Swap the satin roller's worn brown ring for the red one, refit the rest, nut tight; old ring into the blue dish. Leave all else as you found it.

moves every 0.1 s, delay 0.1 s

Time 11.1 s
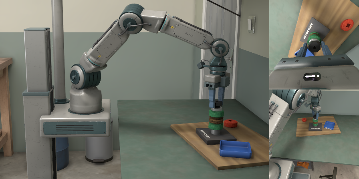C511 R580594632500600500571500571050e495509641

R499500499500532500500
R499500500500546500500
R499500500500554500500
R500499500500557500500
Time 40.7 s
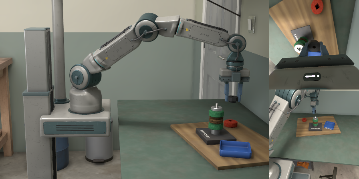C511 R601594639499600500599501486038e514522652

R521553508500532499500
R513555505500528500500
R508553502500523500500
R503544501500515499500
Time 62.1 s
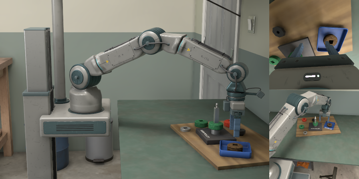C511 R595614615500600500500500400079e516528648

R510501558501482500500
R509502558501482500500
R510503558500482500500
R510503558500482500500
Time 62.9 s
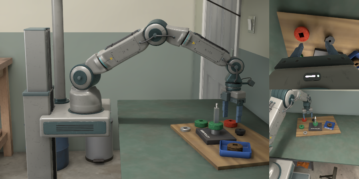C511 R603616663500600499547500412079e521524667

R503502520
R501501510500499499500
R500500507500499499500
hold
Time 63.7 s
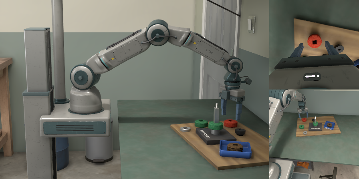C511 R604617671500600500551500414079e522524670

R500508499500501500500
R500517498500503501500
R500523498500504500500
R500520498
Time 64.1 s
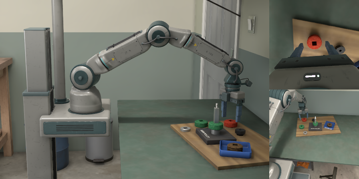C511 R604621671500600500549500413079e524528670

R499511500
R499503500
hold
hold
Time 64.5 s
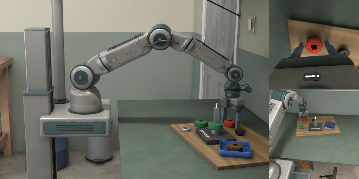C511 R604626671500600500548500412079e524529670

R499500500500500500475
hold
hold
hold
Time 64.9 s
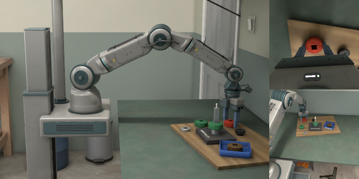C511 R604626671500600500548500412057e524529670

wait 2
R499493499500500500505
R498484499
R496471494500502500500
R492462489500504500500
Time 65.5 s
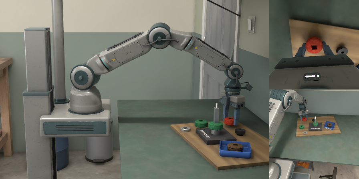C511 R604620670500600500547500412057e523526670

R488454482501507500500
R484451477501509500500
R482451472500510500500
R479454468500511500500
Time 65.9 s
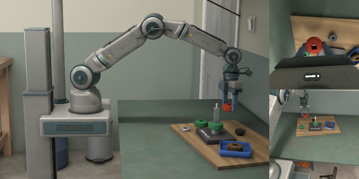C511 R598601661500600500536500407057e514514667

R476459464500511501500
R473465460500511501500
R471476456500510500500
R471486455500509500500
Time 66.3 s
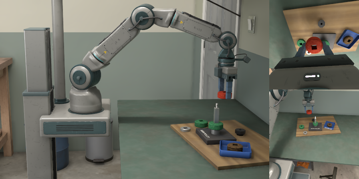C511 R588586645500600500521500402057e504506663

R475496461500507500500
R481503471500505500500
R488505483
R493503491
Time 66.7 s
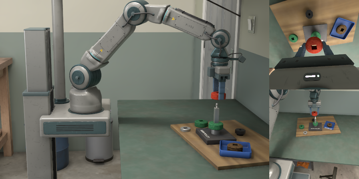C511 R581586633500600500514500401057e499503658

hold
hold
R499500499
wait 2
R499502500
R499506500
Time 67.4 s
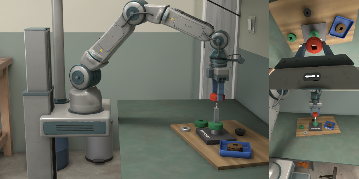C511 R580587632500600500514500401057e499503658

R499514500
R499520500
R499521500
R498519500
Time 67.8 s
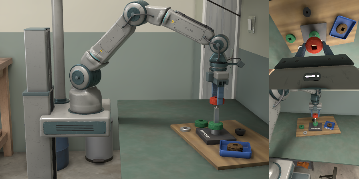C511 R580593632500600500514500401057e501505657

R499521499
R499526499
R499531499
R499530500
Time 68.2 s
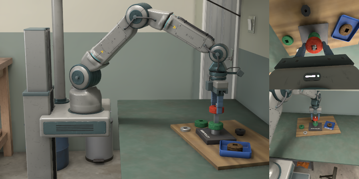C511 R580602632500600500514500401057e504508656

R498521500
R499511500
hold
hold
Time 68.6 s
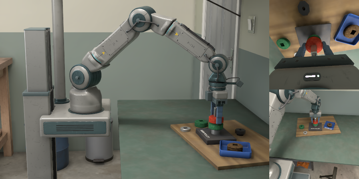C511 R580609632500600500514500401057e505510655

R499503500500500500522
hold
hold
hold
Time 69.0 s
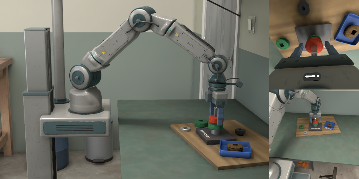C511 R580610632500600500514500401079e506510655

hold
R499498499
R499496499
R499487500
R499477501
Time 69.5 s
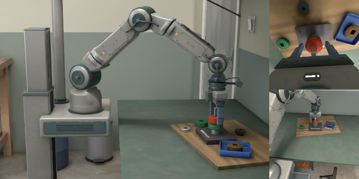C511 R580608632500600500514500401079e505509656

R499462503
R498453506
R496455516
R493465527
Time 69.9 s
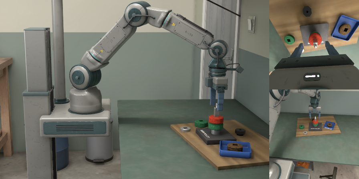C511 R579591635501600500514500401079e499503659

R491484539500499501500
R489503546
R489521548e497494514
R490532545501499500500
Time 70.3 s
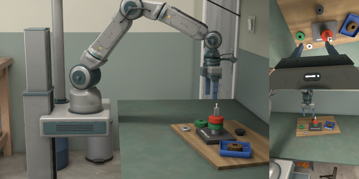C511 R576590653500600499515499401079e495497667

R490541540
R492545536
R493545527
R495540518
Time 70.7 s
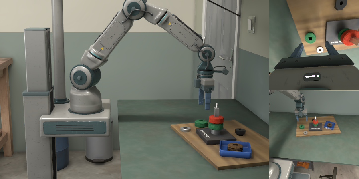C511 R572608667500600500516500401079e499499671

R497528509
R498516504
R499507501
R499504500
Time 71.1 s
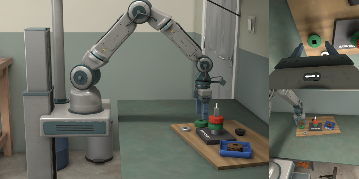C511 R572616670500600500516500401079e503502671

hold
hold
hold
R499503499
R499509499
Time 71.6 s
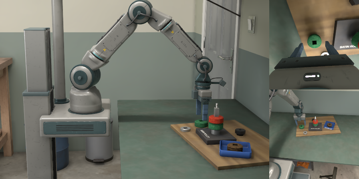C511 R572617670500600500516500401079e503502671

R499518499500501500500
R499524499
R498521500
R499512499
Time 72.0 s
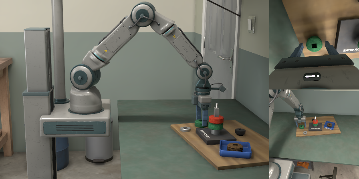C511 R572625670500600500515500401079e507506671

R499504499
hold
hold
R499499500500500500475
hold
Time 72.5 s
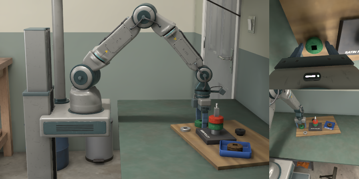C511 R572626670500600500515500401079e508507670

hold
R499500499
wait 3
R499493500500500500505
R499484499
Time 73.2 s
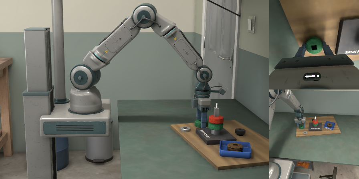C511 R571626670500600500515500401057e507506671

R500470495
R501459490
R503450483
R504448478
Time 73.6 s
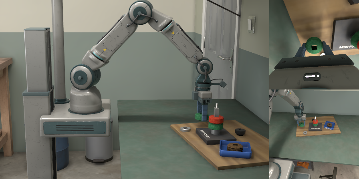C511 R572613667500600500515500401057e500500670

R505449471
R507453466
R508459460
R509467455
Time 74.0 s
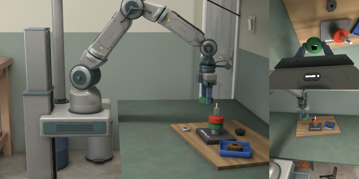C511 R575592655500600500515500401057e495497666

R509480452
R508493453
R506501464
R503504478
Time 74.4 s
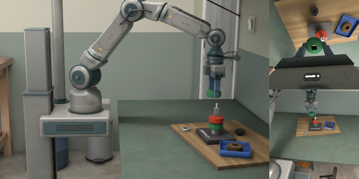C511 R579585636499600501515501401057e498502659

R501504489499500499500
R500502494
hold
hold
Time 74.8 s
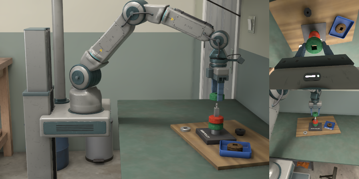C511 R580586632500600500515500401057e499503658

hold
hold
R499504500
R499508500500499500500
R499516500
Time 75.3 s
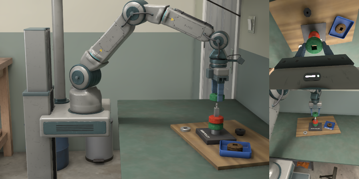C511 R580588632500600500515500401057e499503658

R499521500
R499521500
R499518499
R499520499
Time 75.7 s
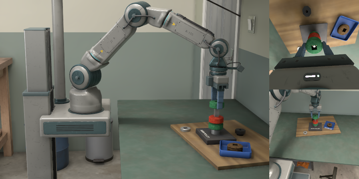C511 R580596632500600500516500401057e501505657

R499524500
R499519500
R499510500
hold
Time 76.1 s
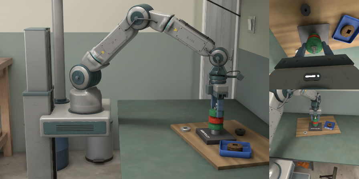C511 R580603632500600500516500401057e503507656

hold
hold
R499502499500500500521
hold
hold
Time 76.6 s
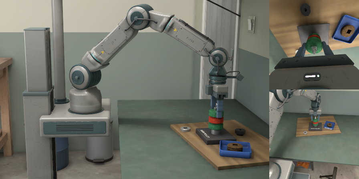C511 R580604632500600500516500401078e504508656

R499500500
hold
R499498500
R499492500
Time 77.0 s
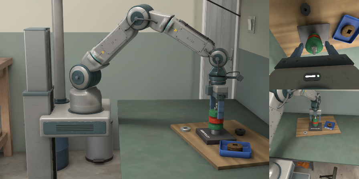C511 R580604632500600500516500401078e504507656

R499482500
R495472503500500500496
R489465508
R478468518500499500496
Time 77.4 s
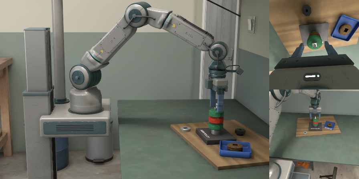C511 R578593633500600500516500401074e499503658

R466479528
R459496534500500500496
R459513534
R464529530
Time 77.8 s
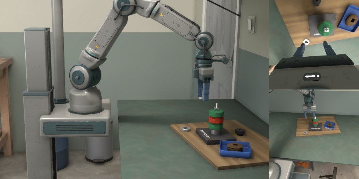C511 R563591646500600499516499401066e487492666

R470542524
R477549518
R484552512
R491546507
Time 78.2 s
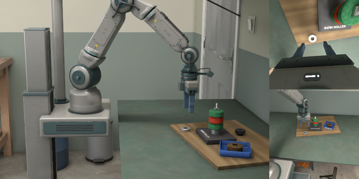C511 R554609654500600499516499401066e488493667

R495535502
R498521500
R499511500500499500500
R499504500
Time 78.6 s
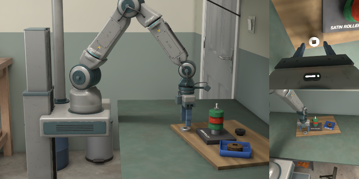C511 R553620655500600500517500401066e494496666

hold
R499500499
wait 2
R499501500
R499503500
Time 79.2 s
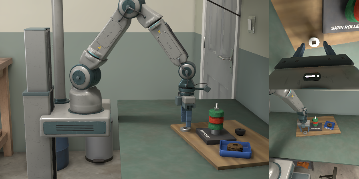C511 R553620655500600500517500401066e494497666

R499511500501501500500
R499518499
R499517499500501500500
R499510500
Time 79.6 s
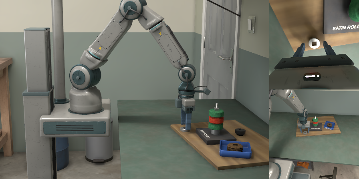C511 R553625655500600500516501401066e497499664

hold
R499501499
hold
R499500499500500500474
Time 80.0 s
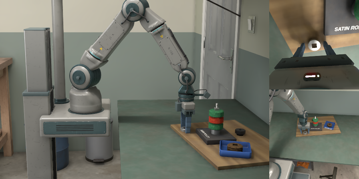C511 R553627655500600500516500401066e498500664

hold
hold
hold
hold
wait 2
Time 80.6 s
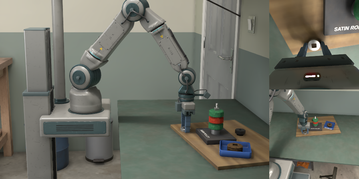C511 R553627655500600500516500401043e498500664

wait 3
R500494500500500499505
R500485499
R503470496
R508458492
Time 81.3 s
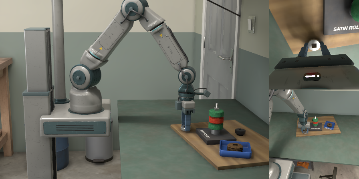C511 R553623654500600500516500401043e494497665

R513450488
R517447485
R521448482
R524451479500499500500
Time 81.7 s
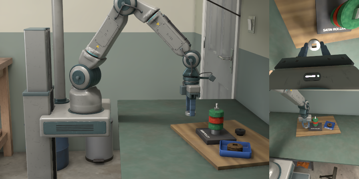C511 R559602649500600500516500401043e488493666

R529458474
R533467470e517515483
R534482469
R530495472500500500500
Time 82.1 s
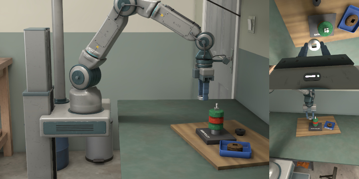C511 R572586639500600500517500401043e493498660

R520502482
R510503491
R504502496
R502501497
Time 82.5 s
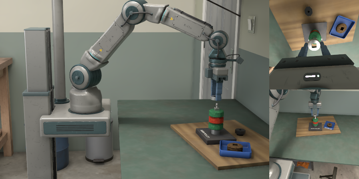C511 R579587632500600500517500401043e499503657

hold
hold
hold
R499500500
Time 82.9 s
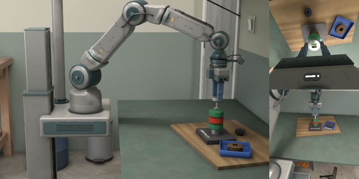C511 R580587632500600500517500401043e499503657

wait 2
R499502500
R499506500
R499514500
R499520500500501500500
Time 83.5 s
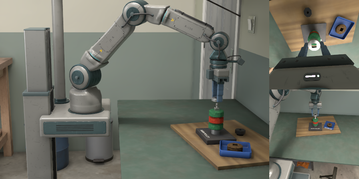C511 R580589632500600500517500401043e500504657

R499520500
R499516499
R498510499
R499507500
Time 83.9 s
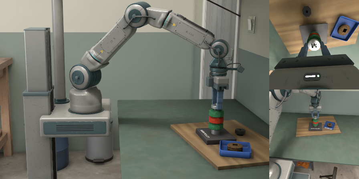C511 R580596632500600500516500401043e502506656

R499503500
hold
hold
R499502500500500500521
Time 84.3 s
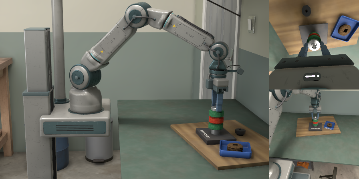C511 R580597632500600500516500401043e502506656

hold
hold
hold
R499496499
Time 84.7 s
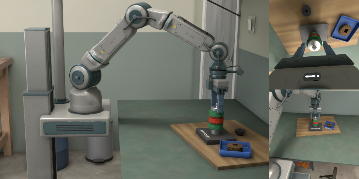C511 R580598632500600500516500401064e502506656

R499490499
R502484501500498500496
R507480503501494500500
R518487507500488500500
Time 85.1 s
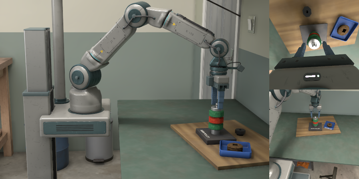C511 R582592633500600500519500402060e501505657

R530503510500481500500
R538520514500474500500
R541532514500468500500
R538539514500466499500
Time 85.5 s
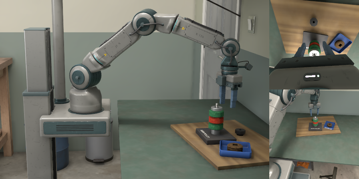C511 R596598638499600500552500414060e512517655

R534544513500467499500
R525542509500473499500
R516535506500481499500
R508524502500489499500
